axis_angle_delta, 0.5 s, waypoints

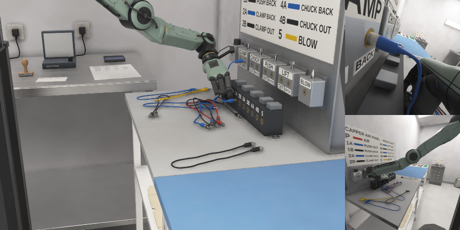R 693 112 36, 25 -27 -93, -20 -96 22, 0, tips 13 45 129, 25 66 133, 8 54 76, -14 52 68. Base. Camera 219 -1326 477, 17 93 -32, 98 -18 -1

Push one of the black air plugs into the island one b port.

position: 0.2 0.0 -0.3; thumb: 1.2 2.4 -1.5; index: 0.6 -2.5 -1.8; middle: 0.0 0.0 0.1; ring: 0.0 0.0 0.0
base: 0.0 0.0 0.0
